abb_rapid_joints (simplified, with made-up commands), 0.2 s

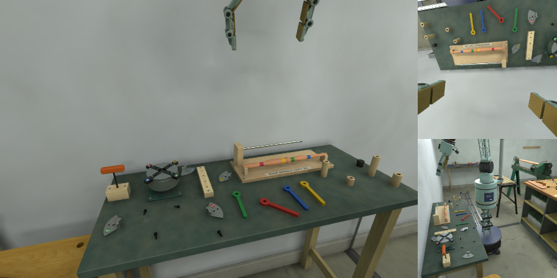R joints 41 12 118 -34 46 -95, 399 -506 1337, -17 -39 -91, 97 -24 -8, 176. Torso joints 263. Base. Camera 699 93 1325, -17 -90 -40, -98 21 -4
MoveAbsJ [41.3,12.2,118.5,-33.8,46.5,-95.3], v10, fine, tool0;
g_MoveTo 176.0;
Set_torso [262.8];
Set_base [0.0,0.0,0.0];

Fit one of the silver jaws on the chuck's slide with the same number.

MoveAbsJ [41.6,14.5,113.6,-21.3,43.9,-108.5], v400, fine, tool0;
Set_base [-0.1,0.0,0.0];
